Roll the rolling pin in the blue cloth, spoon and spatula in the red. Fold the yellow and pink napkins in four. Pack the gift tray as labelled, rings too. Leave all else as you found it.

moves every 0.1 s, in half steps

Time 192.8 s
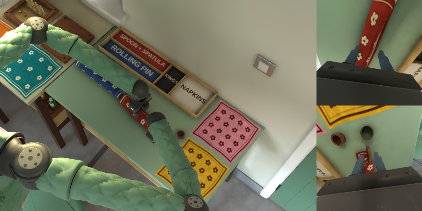C562 R503940437507599512433513427030e526828321 L481942472500600500565500576055e371839515

R494506496515512477500 L464496528500508500505e481502515
R494506498515512479500 L460496534500508500500e477496519
R494508498513508483497 L458496534500508500506
R498512500509506488500 L458498536500508500500
R502518502 L458496536500510500505
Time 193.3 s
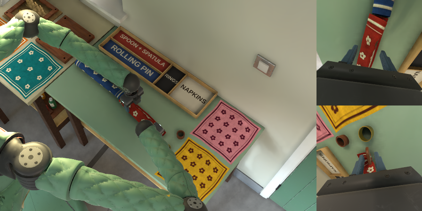C562 R503943436525594523430534437030e526830320 L471942481501600500571499570066e361836522

R504524504 L460496532500510500500
R506528506500500500496 L466496528500508500505
R506524506 L475496521500506500500e488500507
R504518502 L481496513500506500500
R500508502 L488496505
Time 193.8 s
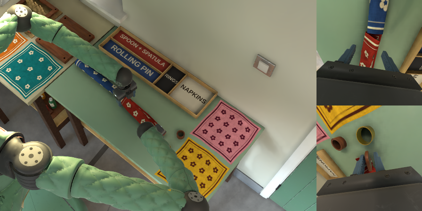C562 R504951438525594523430534437026e527831325 L463942488501600500576499565076e353834527

hold
R498496500
L498498500
L498498500500500500497
L498502500
R498496500500500500497 L498506500
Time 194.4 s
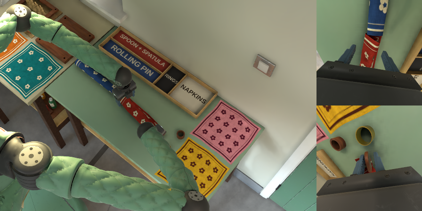C562 R504951438525594523430534437026e527832325 L463942488501600500576500564075e353835527

L498516500502500500496
R500498500500500500496 L498524502502500500496
R500498500 L498528502
L498526502500500500497
R498496500 L496522500
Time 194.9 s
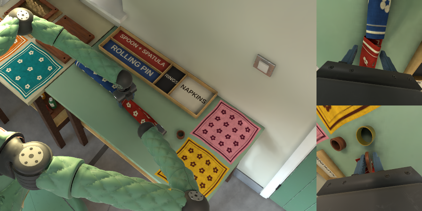C562 R505951438525594523430534437022e527832325 L463949489500600501576500564066e354840526

R498496500 L498516500
L498506500
hold
R498496500500500500496 L498496498500500498496
Le512502493
